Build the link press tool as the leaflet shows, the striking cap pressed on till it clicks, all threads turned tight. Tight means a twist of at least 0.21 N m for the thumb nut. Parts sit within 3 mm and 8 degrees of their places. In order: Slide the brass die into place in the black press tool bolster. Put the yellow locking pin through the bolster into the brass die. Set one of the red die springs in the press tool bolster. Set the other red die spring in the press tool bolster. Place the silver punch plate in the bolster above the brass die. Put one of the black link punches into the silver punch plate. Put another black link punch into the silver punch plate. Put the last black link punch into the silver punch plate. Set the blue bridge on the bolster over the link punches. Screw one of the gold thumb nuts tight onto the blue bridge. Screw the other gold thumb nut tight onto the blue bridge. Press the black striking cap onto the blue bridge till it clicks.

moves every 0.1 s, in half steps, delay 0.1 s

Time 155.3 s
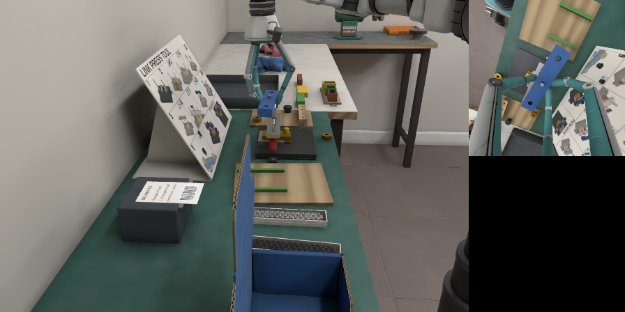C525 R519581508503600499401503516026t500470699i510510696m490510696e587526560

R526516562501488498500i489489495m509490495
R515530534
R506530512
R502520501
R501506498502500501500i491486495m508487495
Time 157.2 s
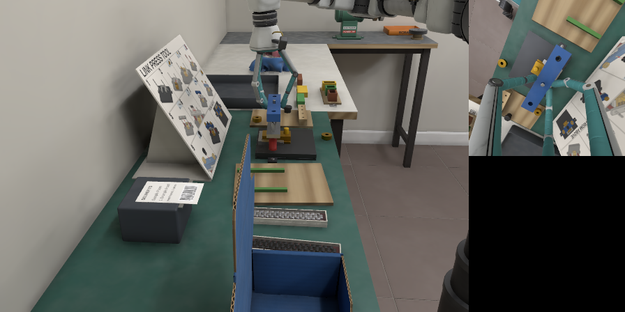C525 R522590516507600499401507510026t500471699i508512696m491512696e592529562

R501520498
R502522497i492484495m507486496
R502522497
R501522498
R501518498
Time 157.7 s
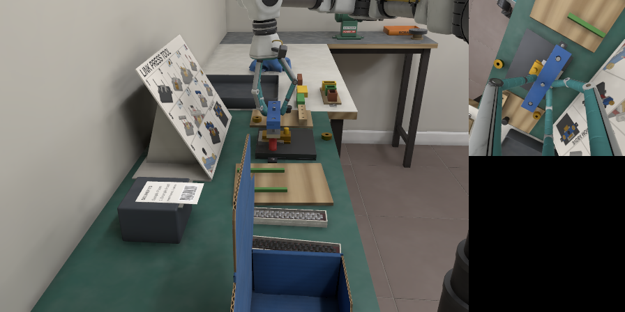C525 R522595516507600499401507510026t500470699i509511696m491511696e593530562

R501512498
R502504497
hold
hold
Rt500517496i493490497m506491497
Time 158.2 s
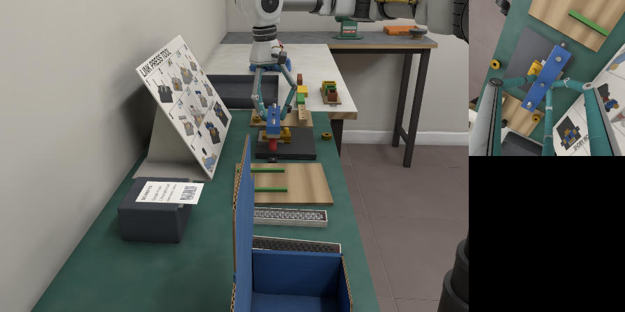C525 R522598516507600499401507510027t500470700i509512696m491512696e593531562

Rt500506499i498496499m502496499
Rt500499500i501500500m499500500
R501498498t500499500i501500500m499500500
Rt500499500i502501500m498501500
Rt500499500i502501500m498501500
Rt500495500i508503501m491503501
Rt500492499i516505502m484505502
Rt500495500i516504503m485504503
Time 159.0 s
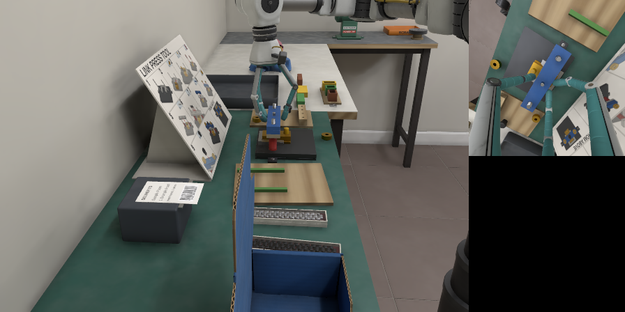C525 R522598516507600499401507510050t500461699i522517698m477516698e593531562

Rt500499500i511502502m490502502
Rt500503500m495501501
Rt500504500i502500500
R502492497i502500500
R501474498
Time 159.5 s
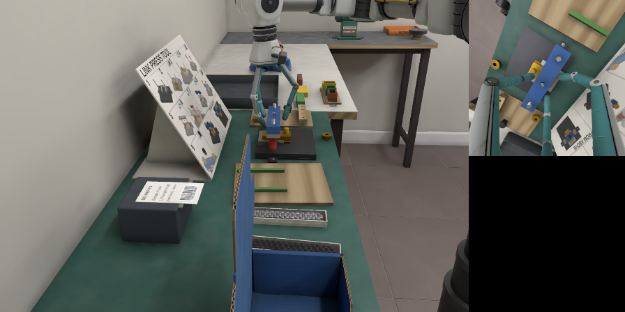C525 R522598516507600499401507510057t500464699i530517699m470518699e593531562

R501454506500504500500
R498444526502514501500
R496444549503524502500
R491460573502536504500
R488480586502542504500
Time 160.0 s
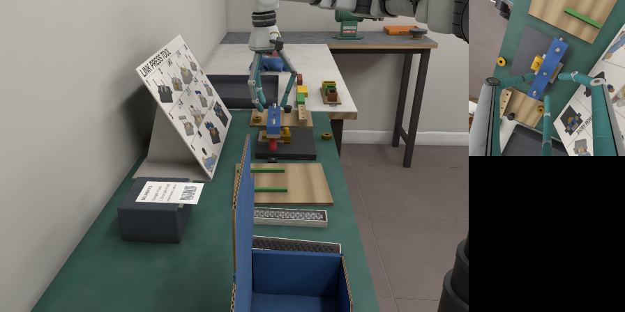C525 R521588523506600499403506521057t500465700i531517699m470518699e595528563

R487494595504548505500
R487498598504548505500e531492508
R487500598504550505500
R489502599504548505500
R489518594504546505500
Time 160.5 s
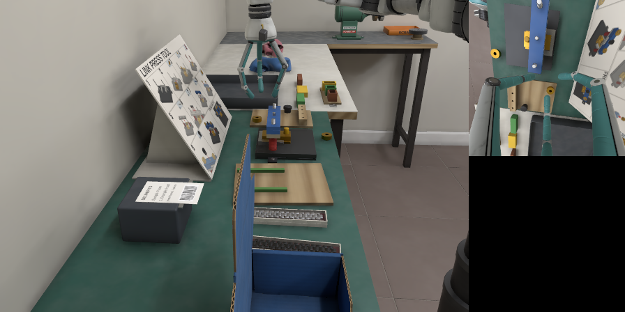C525 R517588546502600499418502557057t500465700i531517699m470518699e602527564

R488536586504542505500
R493560562502532504500
R495578536502520504500
R500576517502510501500
R501562506
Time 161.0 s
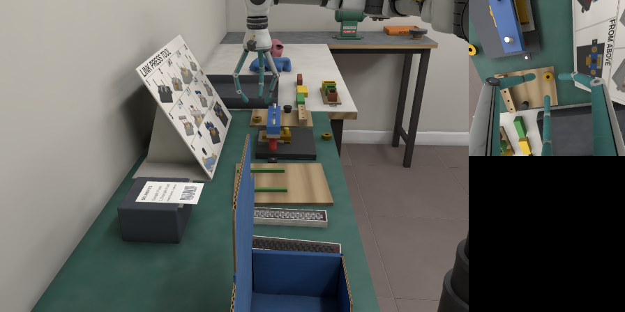C525 R515602557500600500430500571057t500465700i531517699m470518699e604530565

R501538498
R502518497
hold
R502500497
hold
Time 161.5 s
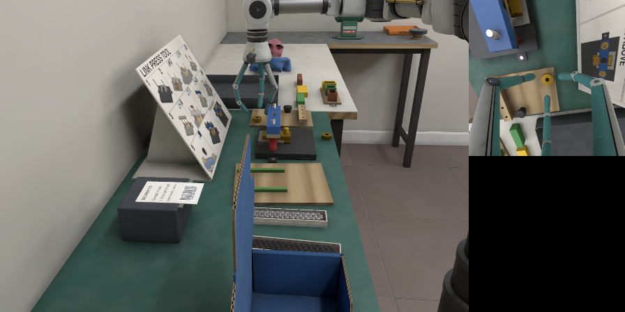C525 R515606557500600500430500571057t500465700i531517699m470518699e605531565

hold
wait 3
Rt500505500i496498500m503497500
hold
Rt500505500i496498500m504497500
Rm502499500
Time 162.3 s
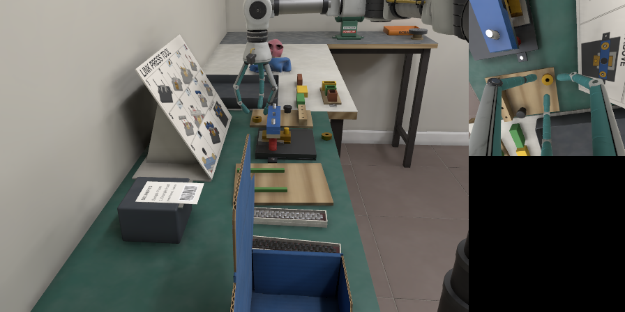C525 R515606557500600500430500571048t500470700i527515699m473515699e605531565

Rt500508498i490494498m510495498
Rt500502500i498499500m502499500
R501500498t500499501m499501501
R500508497
R500516497
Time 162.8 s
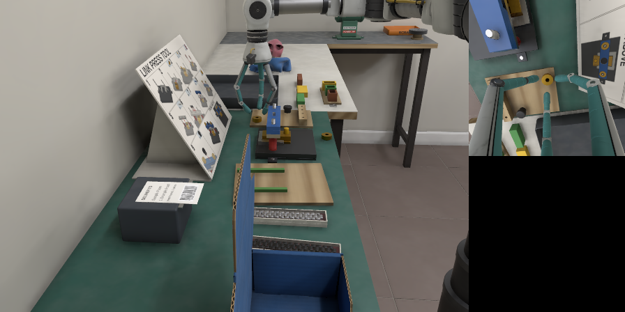C525 R515607557500600500430500571042t500472700i524514699m476514700e604532565

R498524496
R500526497
R500528497
R502524497
hold
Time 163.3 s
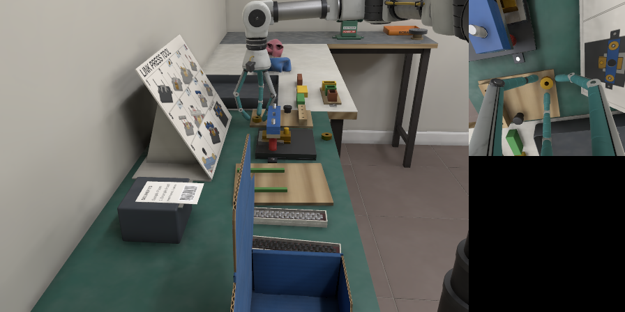C525 R515613557501600500430500571043t500472700i524514699m476514700e604533564

hold
hold
hold
Rt500507500i496497500m505497500
Rt500512500i491495500m510494500
Rt500512500i490494500m511494500
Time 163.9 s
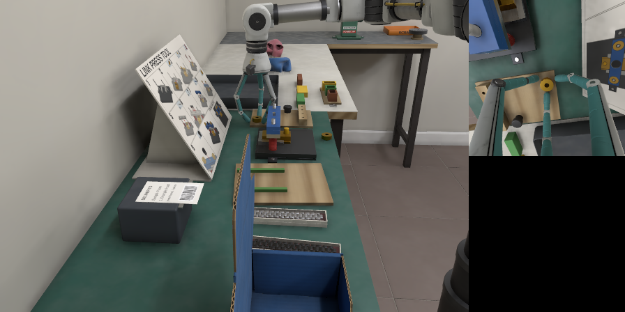C525 R515613557500600500430500571031t500479700i520511699m481511700e604533565

Ri496498500m505497499
Rt500505498i496498499m505496498
Rt500512495i486492495m514491494
Rt500518492i478486490m524486490
Rt500520493i476485489m525485489
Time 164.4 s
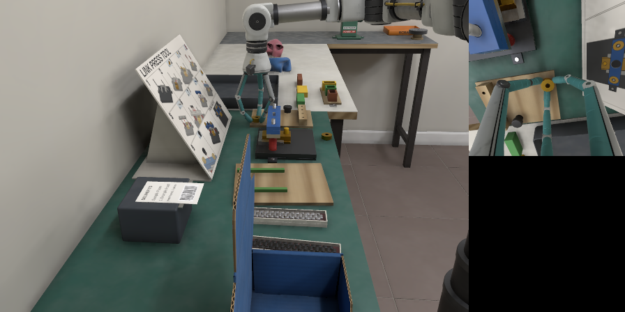C525 R515613557500600500430500571024t500484699i516510699m483510699e604533565

R502484497t500518493
R502464494499498502500t500518494
R506440485500490503500m525485489
R514424465502476501500
R524420448501464498500
